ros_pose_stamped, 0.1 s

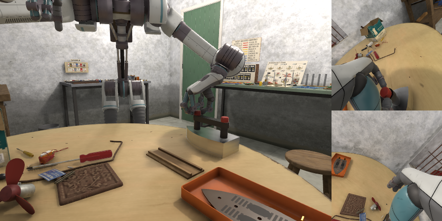R 613 -212 422, 0 0 -100, 100 0 0, 119, tips 21 -14 152, 30 130 154, 6 130 155. L 545 258 114, -1 1 -100, -8 100 1, 16, tips 25 -32 133, 26 -82 135, 9 -55 79. Base. Camera 1235 -54 291, -95 25 -21, 25 97 0
right_pose: {position: {x: 0.6128, y: -0.2115, z: 0.4223}, orientation: {x: -0.707, y: -0.708, z: 0.001, w: 0.000}}
right_gripper: {position: 0.1190}
right_thumb: {thumb_x: 0.0213, thumb_y: -0.0136, thumb_z: 0.1519}
right_index: {index_x: 0.0300, index_y: 0.1296, index_z: 0.1536}
right_middle: {middle_x: 0.0057, middle_y: 0.1303, middle_z: 0.1545}
left_pose: {position: {x: 0.5449, y: 0.2584, z: 0.1144}, orientation: {x: 0.041, y: -0.999, z: -0.006, w: 0.006}}
left_gripper: {position: 0.0163}
left_thumb: {thumb_x: 0.0251, thumb_y: -0.0322, thumb_z: 0.1331}
left_index: {index_x: 0.0264, index_y: -0.0824, index_z: 0.1348}
left_middle: {middle_x: 0.0087, middle_y: -0.0554, middle_z: 0.0789}
base: {forward: 0.0000, left: 0.0000, turn_left: 0.000}

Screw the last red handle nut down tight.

right_pose: {position: {x: 0.6124, y: -0.2118, z: 0.4223}, orientation: {x: -0.707, y: -0.708, z: 0.001, w: 0.000}}
right_index: {index_x: 0.0300, index_y: 0.1295, index_z: 0.1536}
right_middle: {middle_x: 0.0057, middle_y: 0.1302, middle_z: 0.1545}
left_pose: {position: {x: 0.5451, y: 0.2593, z: 0.1148}, orientation: {x: 0.247, y: -0.969, z: -0.003, w: -0.002}}
left_gripper: {position: 0.0179}
left_thumb: {thumb_x: 0.0252, thumb_y: -0.0306, thumb_z: 0.1331}
left_index: {index_x: 0.0264, index_y: -0.0840, index_z: 0.1348}
left_middle: {middle_x: 0.0088, middle_y: -0.0549, middle_z: 0.0839}
base: {forward: -0.0002, left: 0.0000, turn_left: 0.000}
